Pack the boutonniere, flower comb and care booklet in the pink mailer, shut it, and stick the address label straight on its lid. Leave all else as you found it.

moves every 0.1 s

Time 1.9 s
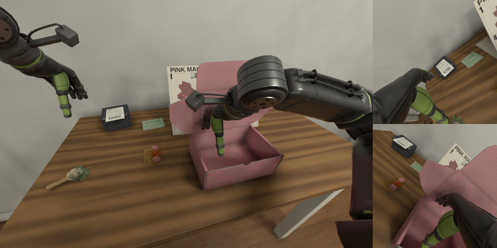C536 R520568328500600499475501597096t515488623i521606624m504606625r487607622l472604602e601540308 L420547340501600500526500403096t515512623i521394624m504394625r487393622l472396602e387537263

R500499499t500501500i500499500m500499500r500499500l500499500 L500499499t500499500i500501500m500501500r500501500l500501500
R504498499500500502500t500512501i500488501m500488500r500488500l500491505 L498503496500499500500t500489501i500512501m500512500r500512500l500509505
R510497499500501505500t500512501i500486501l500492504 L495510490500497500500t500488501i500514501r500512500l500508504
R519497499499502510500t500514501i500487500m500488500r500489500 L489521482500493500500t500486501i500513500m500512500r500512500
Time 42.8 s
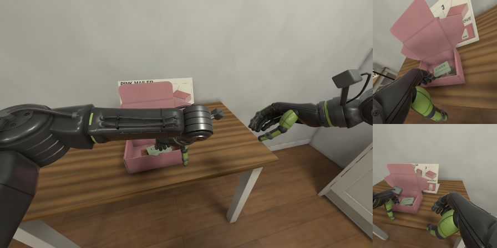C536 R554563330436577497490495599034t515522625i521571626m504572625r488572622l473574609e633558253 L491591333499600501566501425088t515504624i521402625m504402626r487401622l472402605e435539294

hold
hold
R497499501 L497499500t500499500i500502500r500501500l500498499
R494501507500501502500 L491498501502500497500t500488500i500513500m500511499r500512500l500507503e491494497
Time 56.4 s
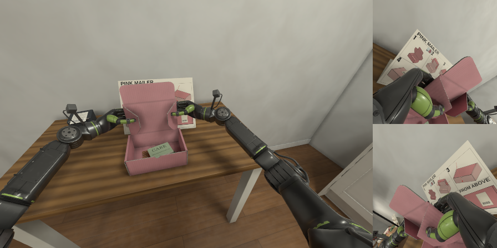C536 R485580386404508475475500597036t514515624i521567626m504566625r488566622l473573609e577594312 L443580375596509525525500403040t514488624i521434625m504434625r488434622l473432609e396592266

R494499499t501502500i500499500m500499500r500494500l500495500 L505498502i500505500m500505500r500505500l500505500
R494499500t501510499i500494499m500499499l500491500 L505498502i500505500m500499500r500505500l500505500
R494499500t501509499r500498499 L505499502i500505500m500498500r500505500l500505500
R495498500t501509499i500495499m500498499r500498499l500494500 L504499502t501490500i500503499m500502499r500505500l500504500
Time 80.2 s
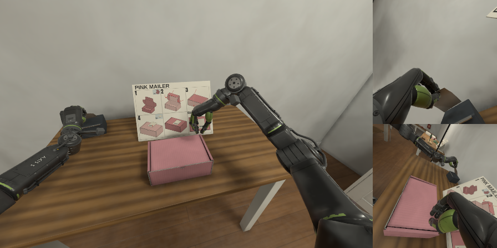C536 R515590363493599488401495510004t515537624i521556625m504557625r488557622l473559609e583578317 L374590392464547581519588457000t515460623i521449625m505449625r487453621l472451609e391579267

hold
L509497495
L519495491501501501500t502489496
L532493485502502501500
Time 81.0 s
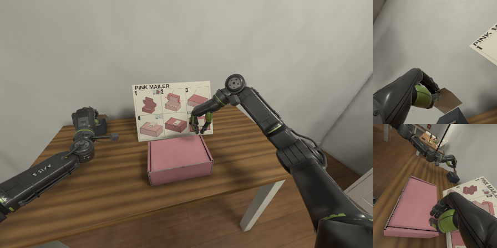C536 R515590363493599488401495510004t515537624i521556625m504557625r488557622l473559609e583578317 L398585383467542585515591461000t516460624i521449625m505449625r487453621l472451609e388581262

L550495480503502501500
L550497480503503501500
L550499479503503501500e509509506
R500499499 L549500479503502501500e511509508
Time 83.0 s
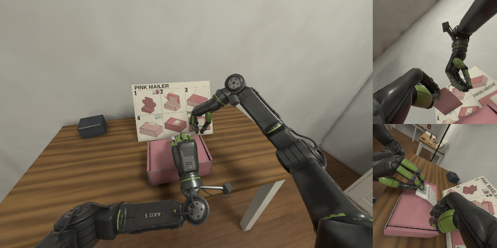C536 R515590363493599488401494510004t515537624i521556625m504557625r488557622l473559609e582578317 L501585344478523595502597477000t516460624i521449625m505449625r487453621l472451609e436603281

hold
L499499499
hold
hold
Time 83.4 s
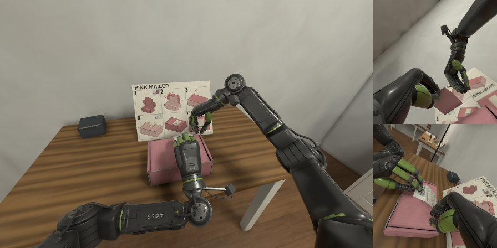C536 R515590363493599488401494510004t515537624i521556625m504557625r488557622l473559609e582578317 L502585343478523595502597477000t516460624i521449625m505449625r487453621l472451609e437604281

hold
hold
L498499499
hold
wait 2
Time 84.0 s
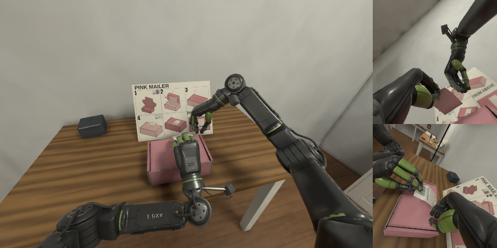C536 R515590363493599488401494510004t515537624i521556625m504557625r488557622l473559609e582578317 L501585343478523595502597477000t516460624i521449625m505449625r487453621l472451609e437604281

L499504499
L499510499
L499515499498500500500e500504497
L499518498497500499500e500504497
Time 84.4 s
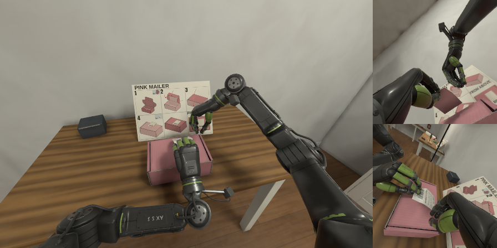C536 R515590363493599488401494510004t515537624i521556625m504557625r488557622l473559609e582578317 L501591343478524594502597475000t516460624i521449625m505449625r487453621l472451609e436605280

L500519497495500499500
L500517496492501499500
L500514496489501498500
L500512496488501498500
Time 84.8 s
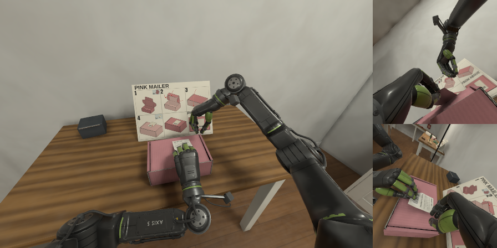C536 R515590363493599488401494510004t515537624i521556625m504557625r488557622l473559609e582578317 L501599342480537591504593463000t516460624i521449625m505449625r487453621l472451609e436608277

L500509496490501499500
L500505498493500499500
L499502499496500499500
hold
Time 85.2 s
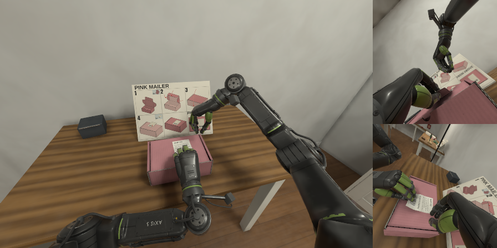C536 R515590364493599488401494510004t515537624i521556625m504557625r488557622l473559609e582578317 L502602341481546587505589455000t516460624i521449625m505449625r487453621l472451609e437609276

hold
hold
R491502497 Lt502490497r501502499
R481506494
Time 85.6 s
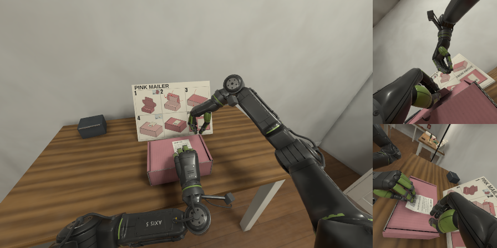C536 R512591363493599488401494510004t515537624i521556625m504557625r488557622l473559609e581578317 L502602341481546587505589455000t516460624i521449625m505449625r488453621l472451609e436609276

R469511491 L498499499500501500500
R463515489
R467518490 L498499499
R476519493
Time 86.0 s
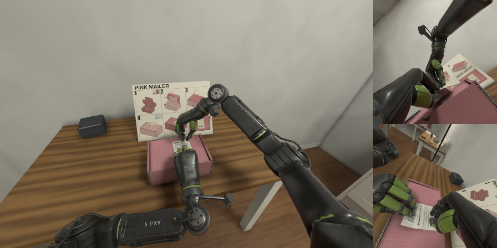C536 R499599359494599488401495510004t515537624i521556625m504557625r488557622l473559609e575582318 L501602341482546587505589454000t517460624i521449625m505449625r488453621l472451609e436609276

R488517496
R496514498
R499510499 L499499498
R499506499
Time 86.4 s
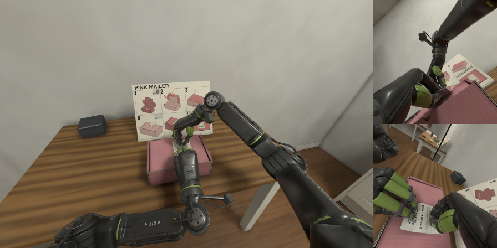C536 R497604359493599488401494510004t516537624i521556625m504557625r488557622l473559609e574585317 L501602341481546587505589454000t517460624i521449625m505449625r488453621l472451609e436609276

hold
Rt499500500
hold
hold
L499498499t500495498i499504498m500502499r500501499
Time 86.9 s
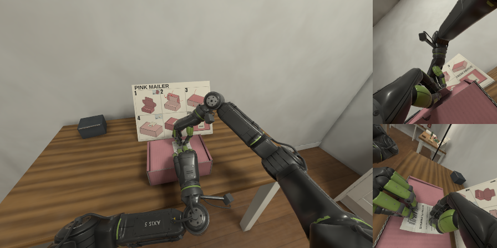C536 R497604359493599488401494510004t516537624i521556625m504557625r488557622l473559609e574586317 L501602341481546587505589454000t517460624i521449625m505449625r488453621l472451609e436609276

L499497499t499500500i500501500m500501500r500501500
L499495499t500502500i500498500m500498500r500498500l500498500
Rm501499501 L499495498t500504500i500495500m500495500r500496500l500495500
Rt498500500 L499495498t499508500i500487501m500489500r500488500l500489500
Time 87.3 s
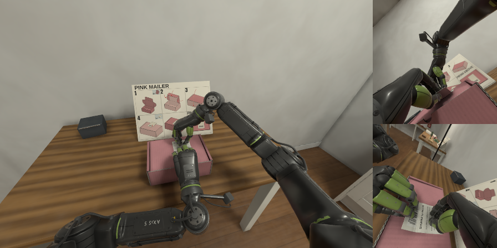C536 R497604359493599488401494510004t516537624i521556625m504556625r488557622l473559609e574586317 L501601342481546587505589454001t517464625i521447625m505447625r488451621l472449609e436609277

L500495498t498508499i500490500l500487500
Rm500501501 L500496498t497507499r500491500l500491500
Lr500494501l500494500
Lt498502500
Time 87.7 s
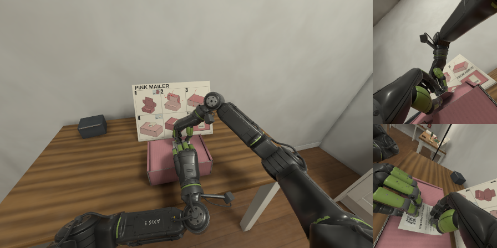C536 R497604359493599489401494510002t514538624i521556625m505554625r488557622l473559609e574586317 L501600341481546587505589454020t515473624i521438625m504438625r488439621l473436609e436609277

Rt500499501m499504502
Lt499500500
Rt501499501m499505502 L499499499t500499500
Lt500498500
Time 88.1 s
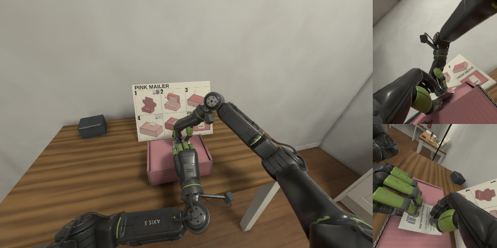C536 R497604359493599489401494510002t514538625i521556625m504555625r488557622l473559609e574586317 L501600342482545587505589455021t514474624i521437625m504438625r488437622l473435609e436609277

Rt501498500 Lt500497500
R500503499m499505502 Lt500505500i500493500m500493500r500493500l500493500
Rt502497500 L499499497t501507500
L500498495t501507500l500495500
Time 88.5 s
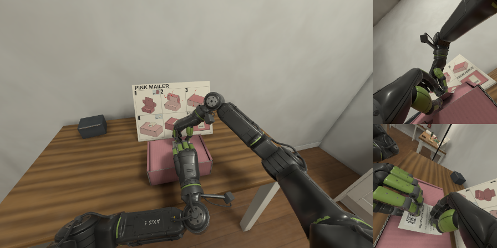C536 R497604359493599489401494510002t514538624i521556625m504555624r488557622l473559609e574586317 L501600341481546587505589454029t515476624i521432625m504433625r488432622l473430609e436609277

L501497491t500504499e500498501
Rm500505503 L502496486e500499501
Rm500506503 L501494479500501500500t500501500e500503498
R500503499t498499500 L498492473t500499500e499511491
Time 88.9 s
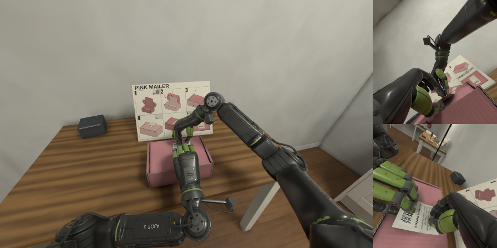C536 R497604359493599489401494510004t517537624i521556625m504556625r488557622l473559609e574586317 L502598336482545587504589455034t515480624i521431625m504431625r488430622l473428609e436609277

R496503498m500506503 L484492478t500496500e488513485
R491502498t498500500i500501500m500504502 L470493487500500499500t500496500
R485502497t500506498i500499499m500501500 L456494496501501498500
R484502496t501511497i500496499m500499500 L447494502e446490486
